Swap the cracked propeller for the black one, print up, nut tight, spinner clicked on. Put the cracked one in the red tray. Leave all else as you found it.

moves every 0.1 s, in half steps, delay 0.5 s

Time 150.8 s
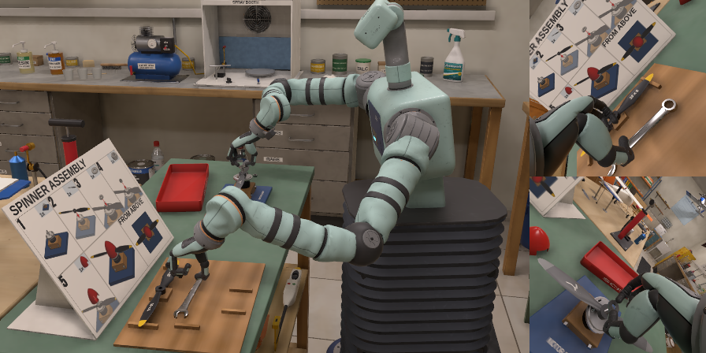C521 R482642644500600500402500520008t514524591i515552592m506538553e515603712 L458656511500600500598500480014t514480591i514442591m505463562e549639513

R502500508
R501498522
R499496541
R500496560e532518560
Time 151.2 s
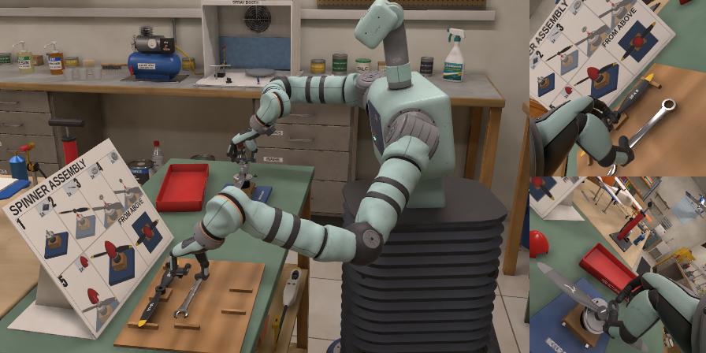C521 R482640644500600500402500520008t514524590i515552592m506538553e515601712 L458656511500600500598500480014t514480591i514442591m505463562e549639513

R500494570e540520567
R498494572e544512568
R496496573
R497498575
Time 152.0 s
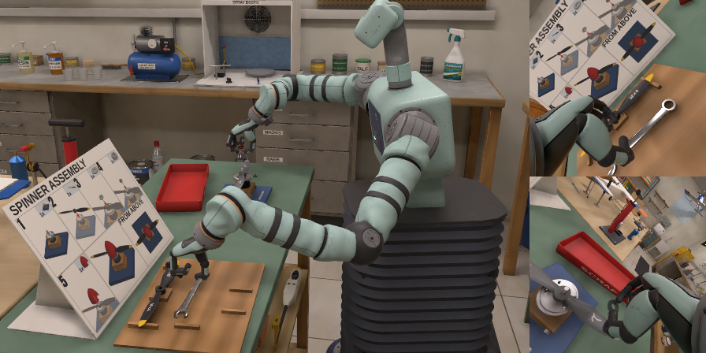C521 R480639666500600500402500520008t515525590i515552592m506538553e526603732 L458656511500600500598500480014t514480591i514442591m505463562e549638513

R499522566
R499534556
R498548544
R500562535
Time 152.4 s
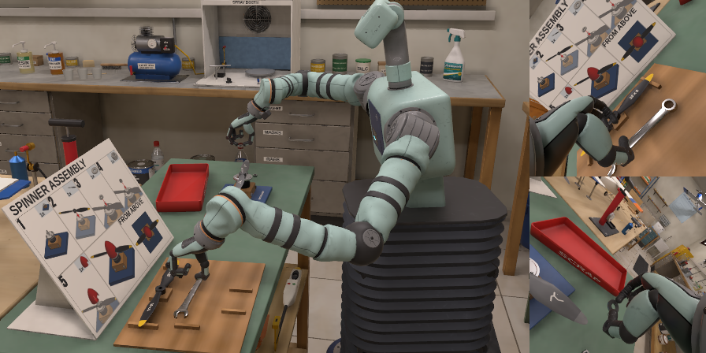C521 R479639684500600500402500520008t515525590i515552592m506538553e538602744 L458656511500600500598500480014t514480591i514442591m505463562e549638513

R500566529
R501564522
R503556514
R503548505
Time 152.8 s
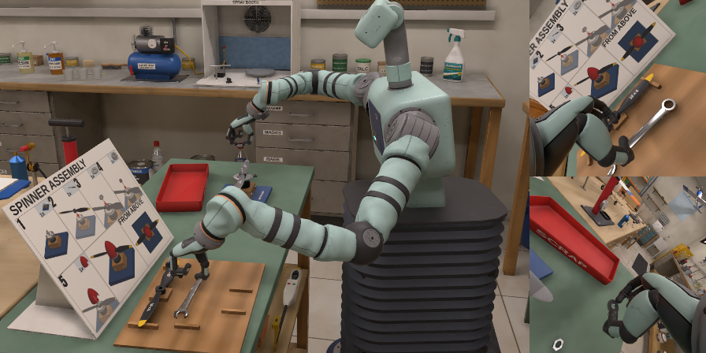C521 R478647697500600500402500520008t515525590i515552592m506538553e548604751 L458656511500600500598501480014t514480591i514442591m505463562e549638513

R502538500t500506497i502491495
R501530498
R501522498
R503514497
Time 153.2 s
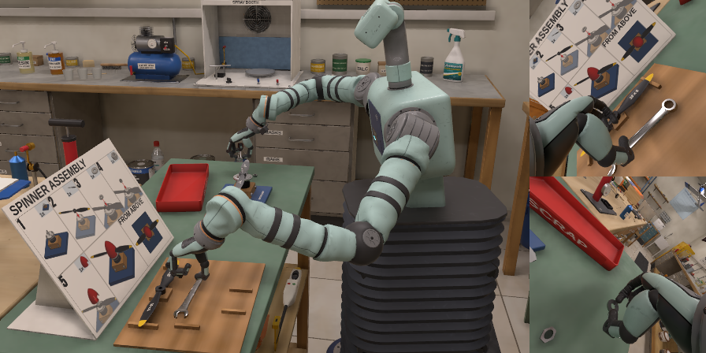C521 R478660703500600500402500520007t515525590i515552592m506538553e552610752 L458656511500600500598500480014t514480591i514442591m505463562e549638513

R503508497
hold
R503504497
hold
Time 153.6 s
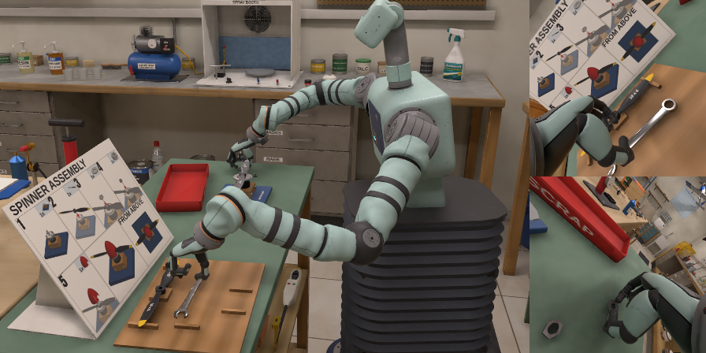C521 R478668703500600500402500520008t514525590i515552592m506538553e553614752 L458656511500600500598500480014t514480591i514442591m505463562e549638513

hold
Rt500503499i500496498
Rt500499500i500499500
Ri500501500
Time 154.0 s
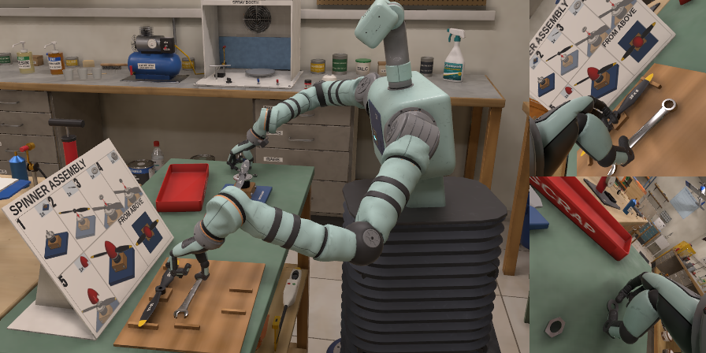C521 R478668703500600500402500520008t514524591i515552592m506538553e553614752 L458656511500600500598500480014t514480591i514442591m505463562e549638513

R501502498t500498500i500502500
Rt500497500i500503500
Rt500497500i500504500
Rt499494501i499510500m500499503
Rt499496500i498510500m500500505
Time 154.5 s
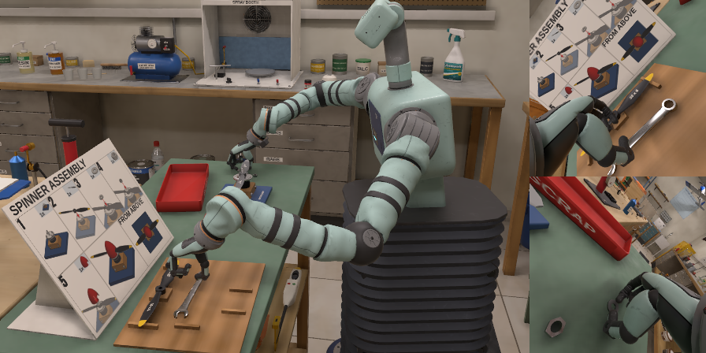C521 R478669703500600500402500520008t514524591i515551592m506538553e553614752 L458656511500600500598500480014t514480591i514442591m505463562e549638513

Rt500498500i498509500m500500505
Rm500500505
Rm500499504
Rm500499504
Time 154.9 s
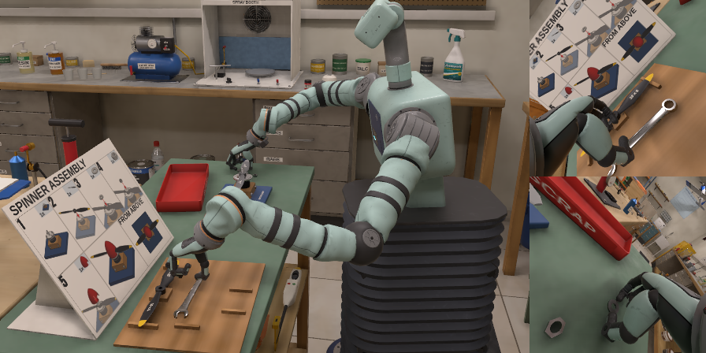C521 R478669703500600500402500520015t514520591i515556591m506538553e553614752 L458656511500600500598500480014t514480591i514442591m505463562e549638513

Ri499500500
R503498497i500499500
R503494497i500498500
R502486500i500497500
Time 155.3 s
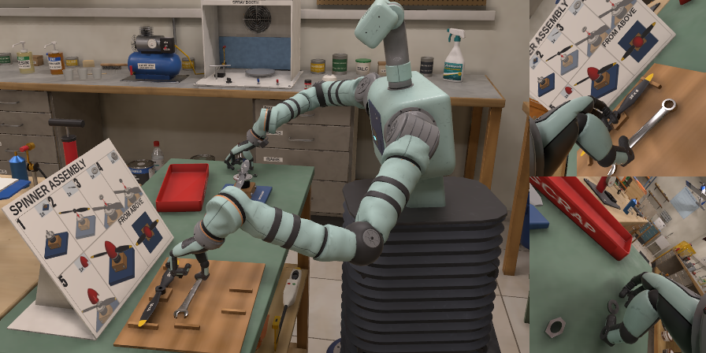C521 R478669703500600500402500520021t514518591i513565591m506537560e553614752 L458656511500600500598500480014t514480591i514442591m505463562e549638513

R502480501
R503476503i500498500
R505476505
R505482503
R502490501
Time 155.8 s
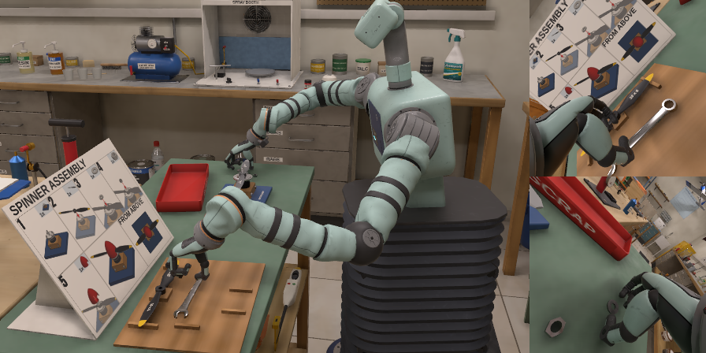C521 R478668703500600500402500520020t514518591i513564591m506536562e553613752 L458656511500600500598500480014t514480591i514442591m505463562e549638513

hold
hold
hold
R504486493t500499500
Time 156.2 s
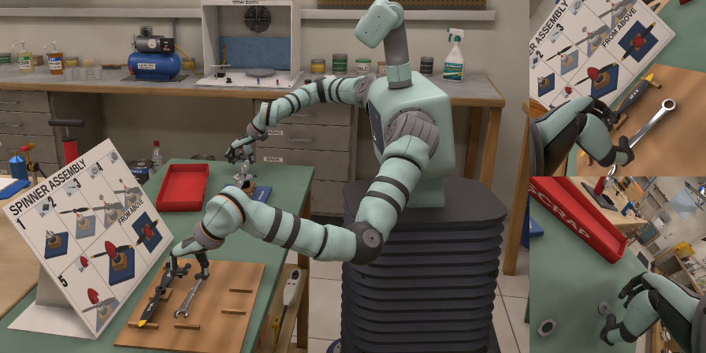C521 R478663704500600500402500520019t514518591i514561591m506536562e554610753 L458656511500600500598500480014t514480591i514442591m505463562e549638513

R505468486
R503444479
R503422470
R504418456
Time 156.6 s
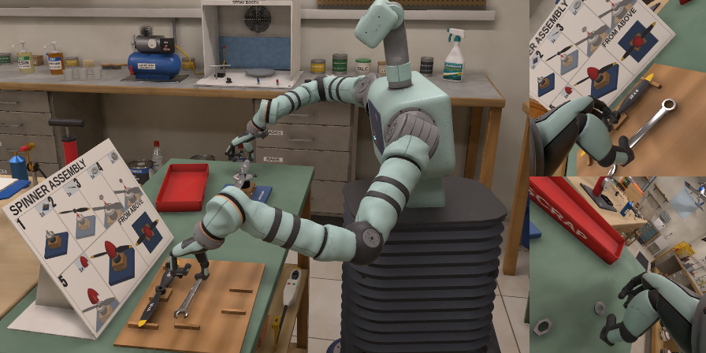C521 R478662705500600500402500520018t514518591i514561591m506536562e554610753 L458656511500600500598500480014t514480591i514442591m505463562e549638513

R507428441
R509448422
R509470406
R509486395
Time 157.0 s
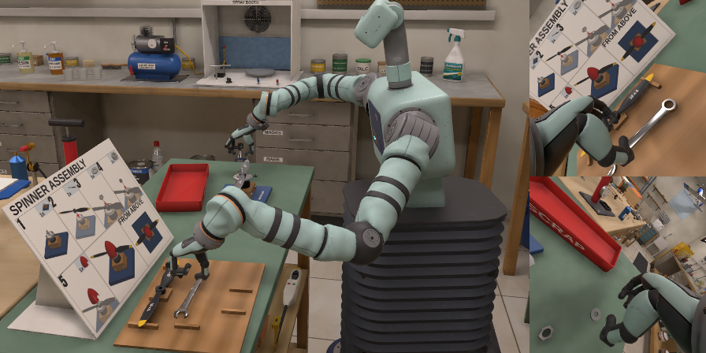C521 R478650701500600500402500520019t514517591i514561591m506536562e551605752 L458656511500600500598500480014t514480591i514442591m505463562e549638513

R510494391
R510502391
R510508393
R511512399
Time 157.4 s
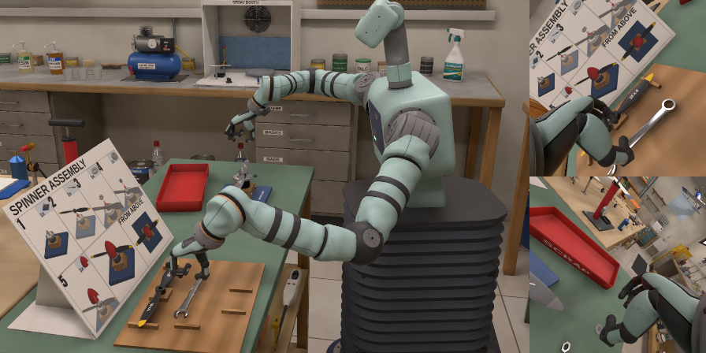C521 R480638685500600501402500520019t514517591i514561591m506536562e539602745 L458656511500600500598500480014t514480591i514442591m505463562e549638513

R512516409
R511516434e476520450
R509512459
R506508480
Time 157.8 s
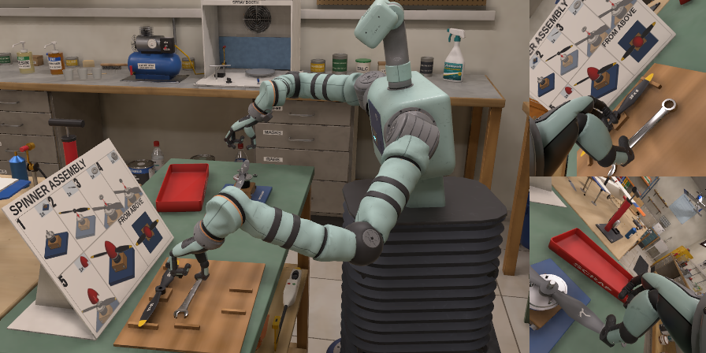C521 R481638661500600501402500520019t514517591i514561591m506536562e523601727 L458656511500600500598500480014t514480591i514442591m505463562e549638513

hold
hold
hold
R503504495
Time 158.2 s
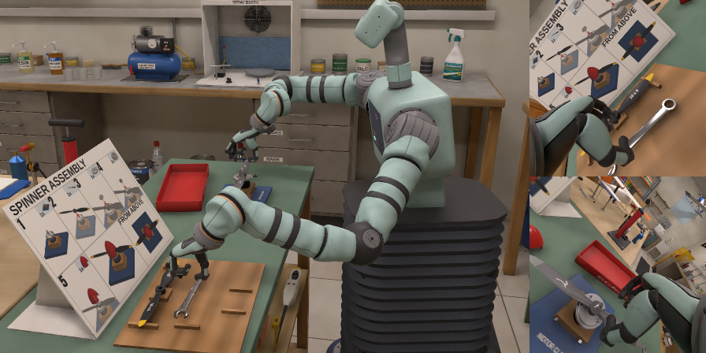C521 R482641646500600501402500520019t514517591i514561591m506536562e516602714 L458656511500600500598500480014t514480591i514442591m505463562e549638513

R503510495
R501518494
R500524492
R502524491
R503522493
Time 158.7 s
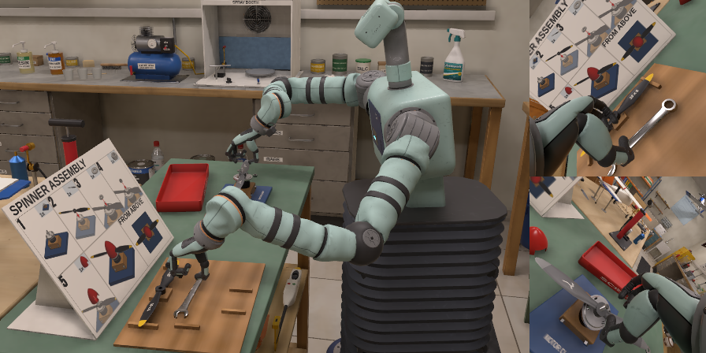C521 R483641646500600500402500520019t514517591i514561591m506536562e515603714 L458656511500600500598500480014t514480591i514442591m505463562e549638513

R503518495
R503516497
R504510499
R503506497
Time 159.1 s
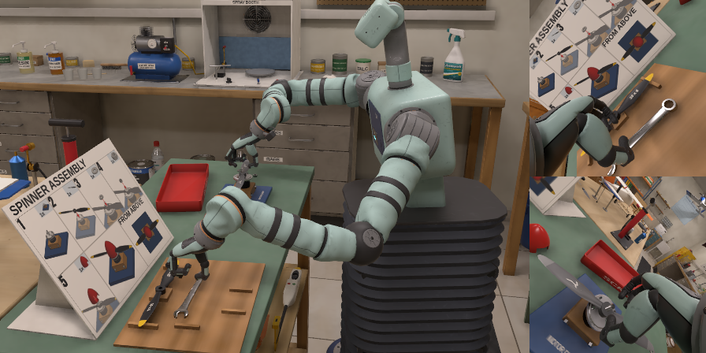C521 R482646645500600500402500520019t514517591i514561591m506536562e515606713 L458656511500600500598500480014t514480591i514442591m505463562e549638513

hold
hold
Rm499500500
hold
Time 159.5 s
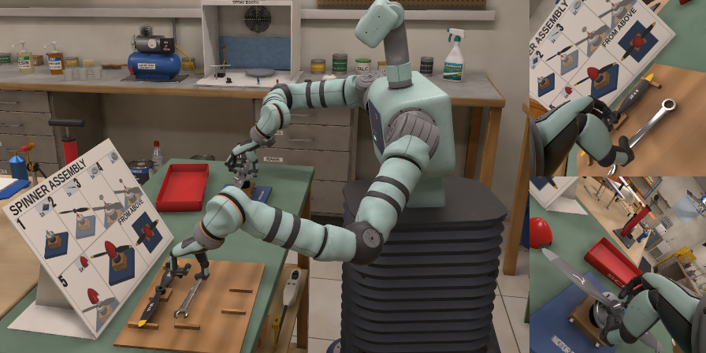C521 R482650644500600500402500520019t514517591i514561591m506536562e516609713 L458656511500600500598500480014t514480591i514442591m505463562e549638513

Rt500503500i500497500
Rt500505500i500495500
hold
Ri500495500
Rt500502500i500495500
Ri501495500
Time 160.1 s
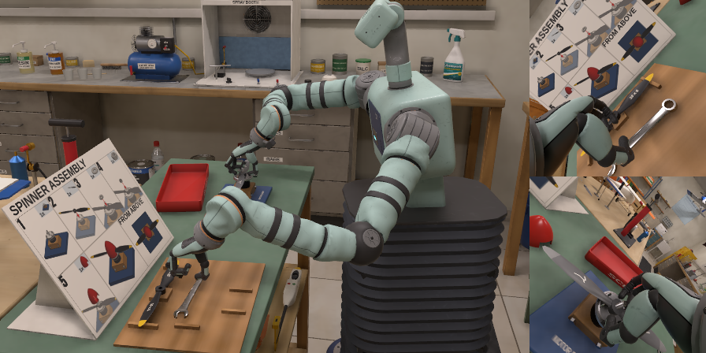C521 R482650644500600500402500520019t514517591i514561591m505536562e516609712 L458656511500600500598500480014t514480591i514442591m505463562e549638513

Rt500503500i500497500
Rt500500499i500498499
Rt501503498i501496498m501500498
Rt501505497i501494496m501500497
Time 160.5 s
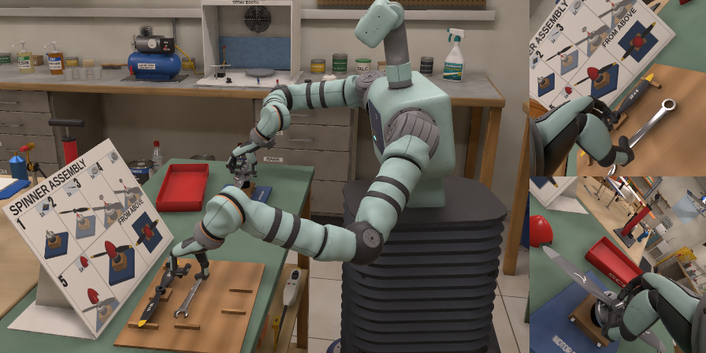C521 R482650644500600500402500520011t514522591i514555592m505536562e516609712 L458656511500600500598500480014t514480591i514442591m505463562e549638513

Ri501494497
Rt500507498i501493498m500500497
hold
Rm500500497
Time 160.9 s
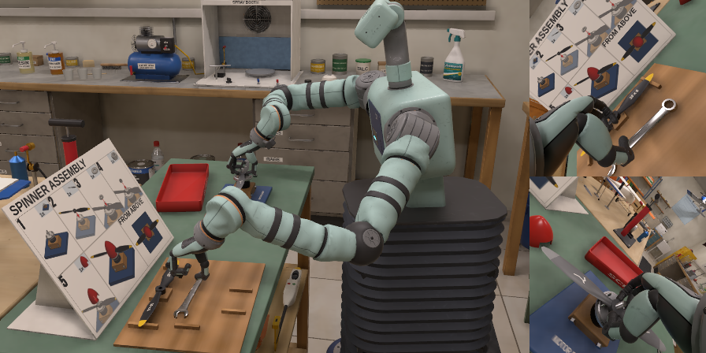C521 R482650644500600500402500520010t514522590i515554592m505536562e516609712 L458656511500600500598500480014t514480591i514442591m505463562e549638513

Ri501493497
hold
Rt500504498i501495498m500500498
Rm500500498
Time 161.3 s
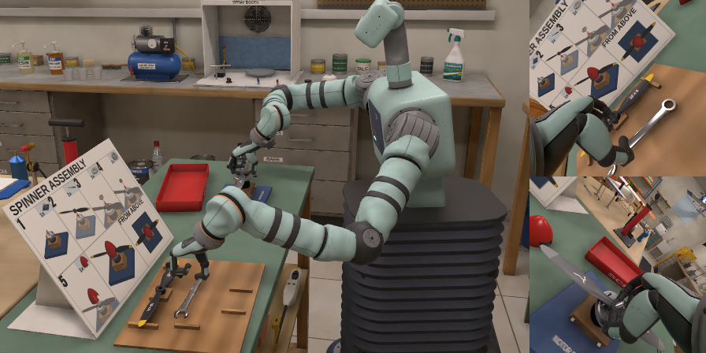C521 R482650644500600500402500520009t515523591i515553592m505537559e516609712 L458656511500600500598500480014t514480591i514442591m505463562e549638513

Rm500500498
Rm500500498
hold
R504496499
R503492497t500505498m500501499
R503488497
R503486497
R503484497i501494497
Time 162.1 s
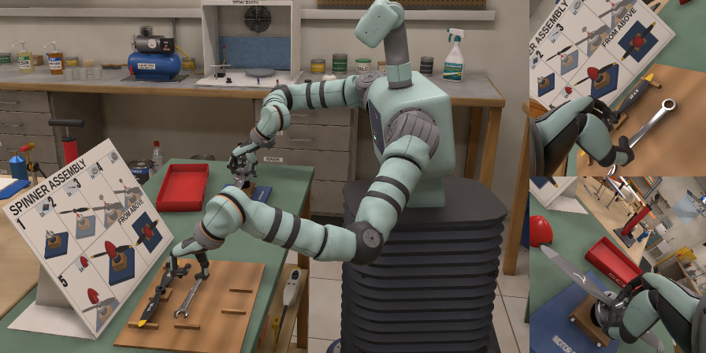C521 R482650644500600500402500520009t515523591i515553592m506537554e516609712 L458656511500600500598500480014t514480591i514442591m505463562e549638513

R503484497
R501484498
R503484497t501506497
R503482497
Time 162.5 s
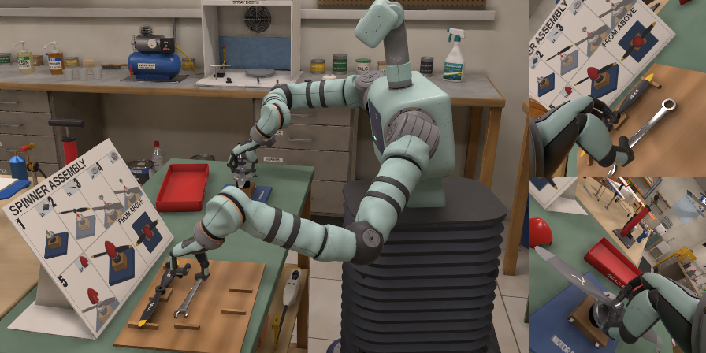C521 R482648644500600500402500520009t514523591i515553592m506538553e515607712 L458656511500600500598500480014t514480591i514442591m505463562e549638513

R503478497
R503478497i501493497
R503484497
R503490497
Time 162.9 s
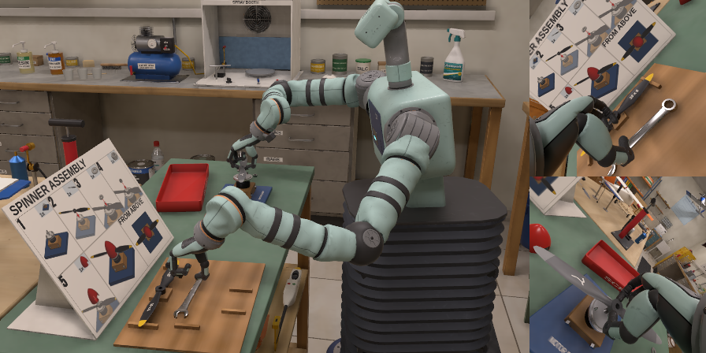C521 R482644644500600500402500520009t514523591i515553591m506538553e515604712 L458656511500600500598500480014t514480591i514442591m505463562e549638513

hold
R501498498
hold
hold
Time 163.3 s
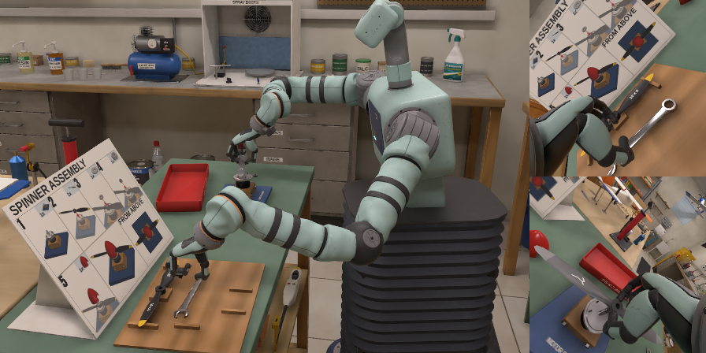C521 R482640644500600500402500520009t514524591i515553591m506538553e515600712 L458656511500600500598500480014t514480591i514442591m505463562e549638513

hold
Lt500502503i499496505m500500504
Lt500510510i500487512m499497518
Lt500521513i501476512m499479535
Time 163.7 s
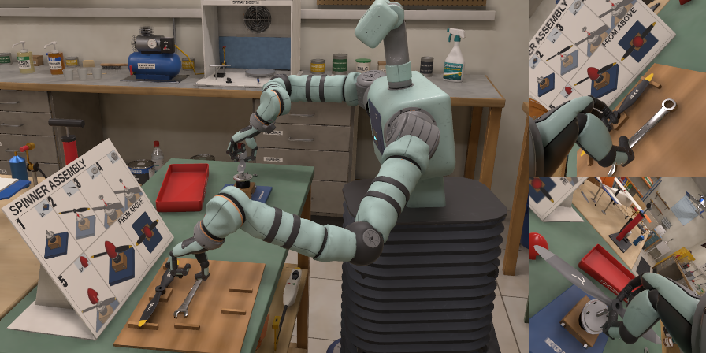C521 R482639644500600500402500520009t514524591i515553591m506538553e515600712 L458656511500600500598500480014t514480591i514442591m505463562e549638513

Lt500526509i506476507m500459536
Lt500521503i505483501m501452523
Lt499511499i504495500m501468507
Lt499505499i502498500m501483501
Li501499500
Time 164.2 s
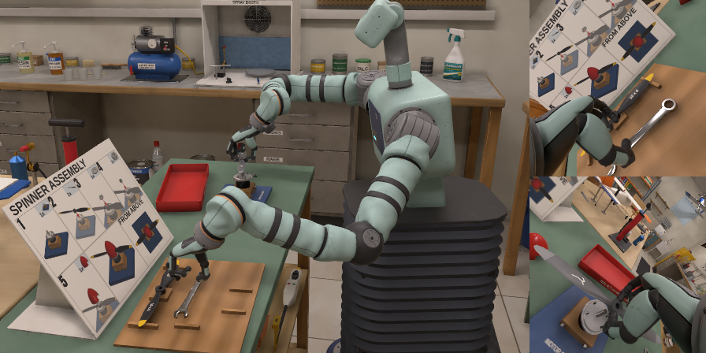C521 R482639644500600500402500520009t514524591i515553591m506538553e515600712 L458656511500600500598500480032t514489601i514428603m504460582e549638513

hold
hold
R492500502 L497498497t500497501i500503501m500503500
R475498508e505526511 L489494496t500491501i500508501m500509500
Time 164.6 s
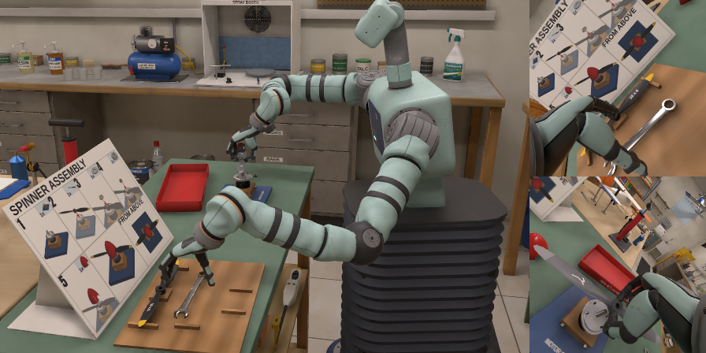C521 R482639644500600500402500520009t514524591i515553591m506538553e515600712 L458656511500600500598500480080t513510603i519412605m505414605e549638513

R452498515 L479490497t500489501i500512501m500512500
R431500520500502500500 L468486495t500488500i500511500m500512500
R420504525 L461486493t500488500i500510500m500512500
R414508528500502502500 L459492491500498500500t499488500i500511500m500512500
R414514528 L459496493500494500500t500496500i500501500m500502500
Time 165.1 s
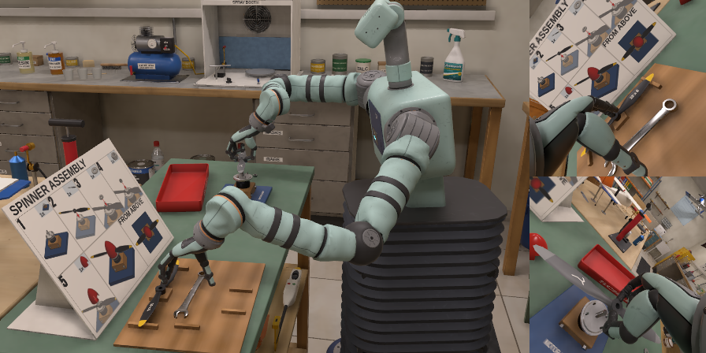C521 R480638645500600500402500520009t514524591i515553591m506538553e515601713 L457656511500600500598500480080t513510604i520413605m506413605e548637513

R416520526499502504500 L462500495498492500500t500492500i500503500m500503500
R418530525 L472502494t500496500i500503500m500503500
R423536524500502502500 L485502495500496502500t500497500i500502500m500503500
R441542518 L495502497t500492499i500505499m500506499
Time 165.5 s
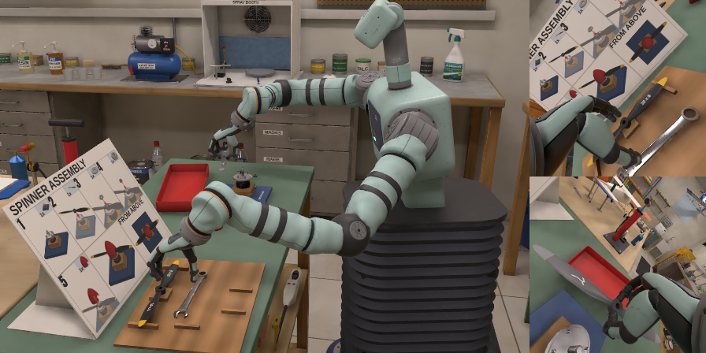C521 R464639650501600500402501521009t514524591i515553591m506538553e515606713 L449653510500600500598500480054t513494604i520427606m505428605e539632516

R460544511 Lt500499500i500501500m500501500
R479534507 L504502499t500501500i500501500
R496524501
hold
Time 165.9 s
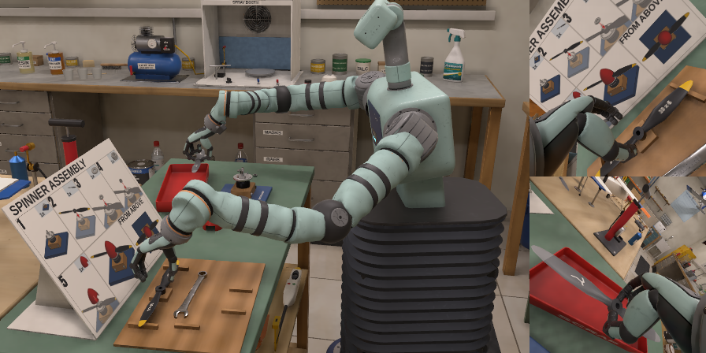C521 R444644657501600500403501522009t514524591i515553591m506538553e514610708 L441653509501600500599499484042t513487605i520432606m505433605e533627520

R503502497
R503500497500502502500 Lt500501500
R503500497
hold
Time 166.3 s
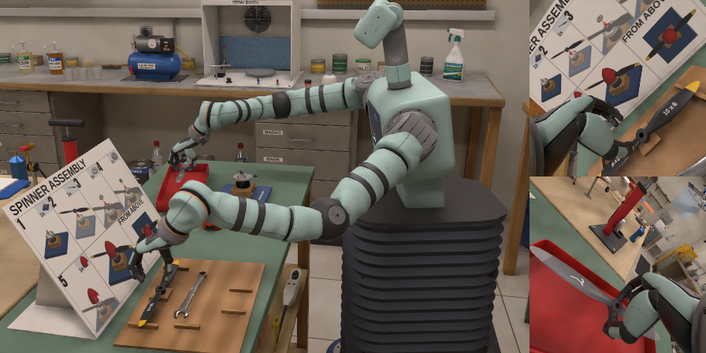C521 R436653660501600500403501523009t514524591i515553591m506538553e514613705 L440653509500600500599500485038t513485604i520434606m505435605e533627520

L504502499
R504504499 L506506501
R506512499 L509510504
R506522501 L511516510
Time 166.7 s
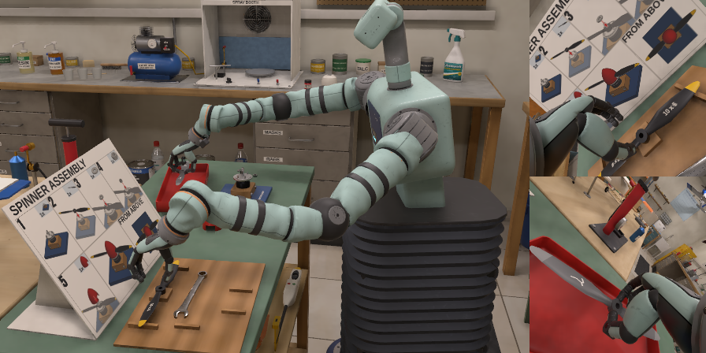C521 R436654659500600501403500523009t514524591i515553591m506538553e514614705 L440653509500600500599500485039t513487604i520434605m506435605e533627520

R506530501 L513520511
R504534501 L512522509
R504532499 L507522504
R503530497 L504520501
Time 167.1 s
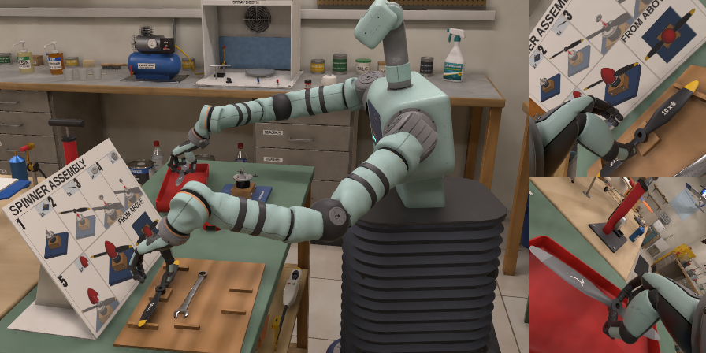C521 R436655660500600500403500524009t514524591i515553591m506538553e514614705 L441654509500600500599500485040t513487604i520434606m506435605e533629520

R505526497 L504518499
R504520499 L504514499
R504514499 L504510499
R503508497
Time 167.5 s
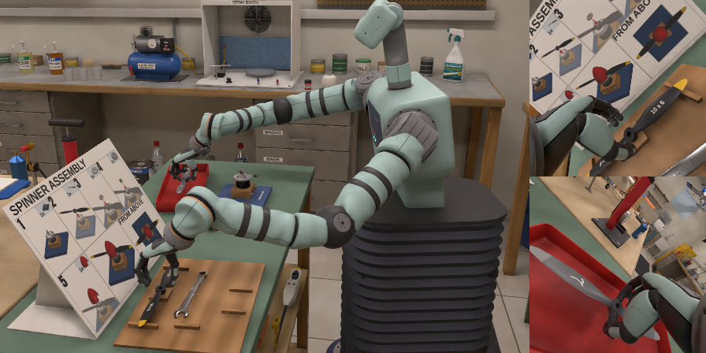C521 R436662660500600500403500524009t514524591i515553591m506538553e515618705 L443658512500600500599500485040t513487604i520434606m506435605e536632520

R503504497
hold
hold
hold
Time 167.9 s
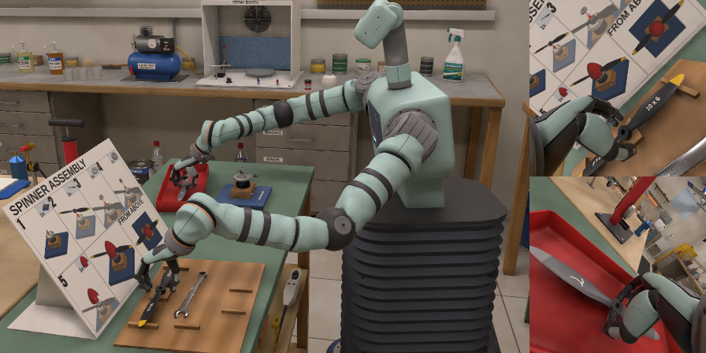C521 R436666660500600500403500524009t514524590i515553591m506538553e516620704 L443661512500600500599500485040t513487604i520434606m506435605e536633520

hold
R504500499
hold
R504500499
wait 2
Rt500503499i501496499 Lt500495500i500505500m500505500
Rt500499500i500499500
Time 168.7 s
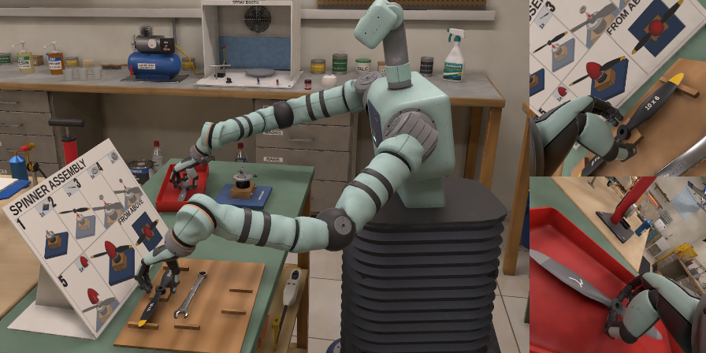C521 R436667660500600500403500524009t514524590i515553591m506538553e516620704 L443661512500600500599500485040t513487604i520434606m506435605e536633520

Ri500501500 Li500505500m500505500
Rt500498500i500502500 Lt500496500i500506500m500505500
Rt500498500i500502500 Lt500496500i500506500m500505500
Rt500497500i500503499 Lt500496500i500506500m500505500
Rt499494500i499507500m500499503 Lt500496500i500506500m500505500
Rt499496500i499506500m500500505 Lt500496500i500506500m500505500
Rm500500505 Lt500496500i500506500m500506500
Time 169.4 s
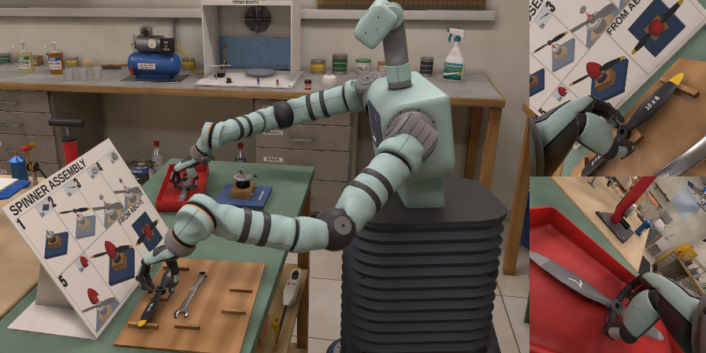C521 R436667660500600500403500524011t514523591i515554592m506538553e516620704 L443661512500600500599500485030t513482604i520439606m505440605e536633520

Rm500500505 Lt500501500m500506500
Rm500500504 Lt500495499i500503499m500502499
Rm500499504 Lt501489497i499504498m500503497
R504498499 Lt501483496i499505498m499504497
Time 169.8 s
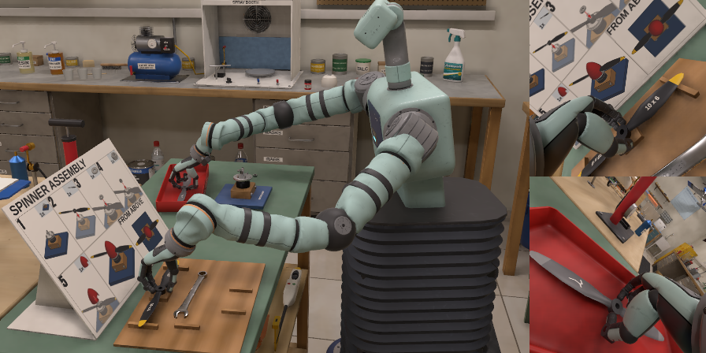C521 R436667660500600500403500524018t514518591i514559592m506537554e516620704 L443661512500600500599500485019t513478604i520447606m505446606e536633520

R504496499 Lt501485496i499505498
R504490499 Li499507498m499507498
R503484497 Lm500507497
R503476497
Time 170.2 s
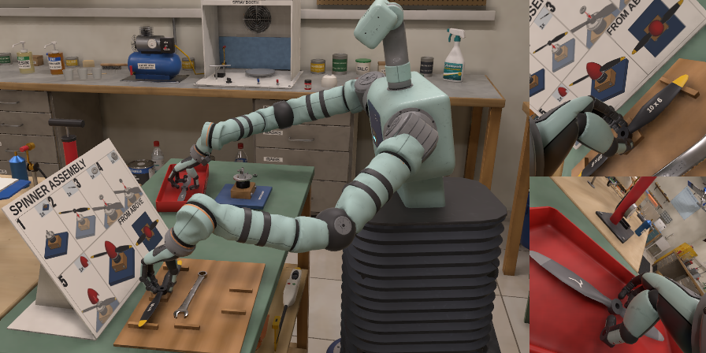C521 R436667660500600500403500524020t513517591i514561592m506537560e516620704 L443661512500600500599500485016t513478605i520450606m506449606e536633520

R503466497
R504458499
R503452497e494472501
R503456497
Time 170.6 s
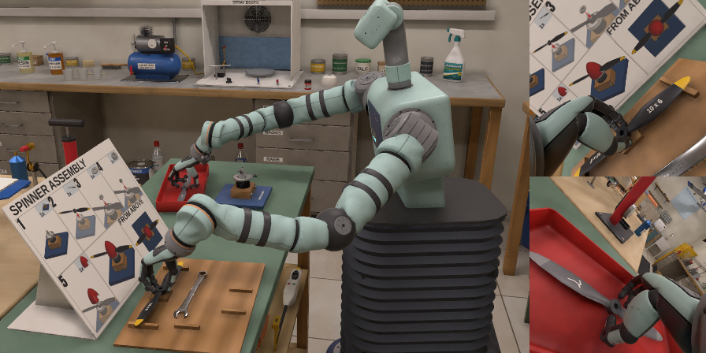C521 R436665660500600501403500524019t513517591i514561592m506536562e515619705 L443661512500600500599500485014t513476604i520450606m505448606e536633520

R504468499
R503484497
R503494497
hold
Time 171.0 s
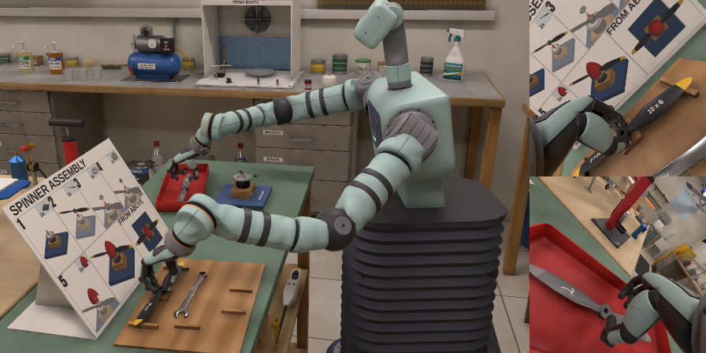C521 R436657660500600500403500523019t513517591i514561592m506536562e515615706 L443661512500600500599500485014t513476604i520450606m505449605e536633520

hold
R512494507t500501500 L503500497
R523486519 L503496497
R542480538 L504492499
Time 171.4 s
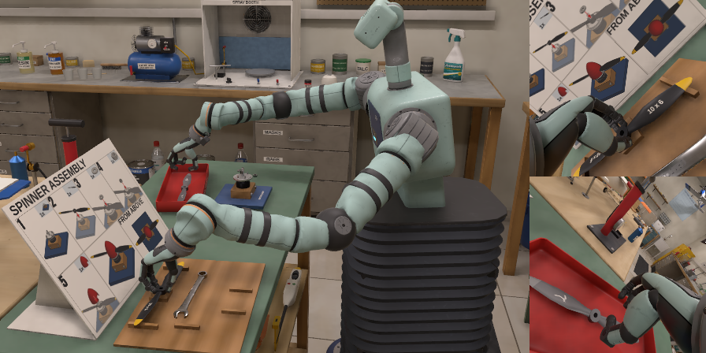C521 R436651660500600500403500524019t513517591i514561592m506536562e514612706 L443661512500600500599500485014t513476604i520450606m505449605e536633520

R558476554500498500500 L504488499
R569480566 L506482499
R574486571500498498500 L508478498
R574494571 L510478498
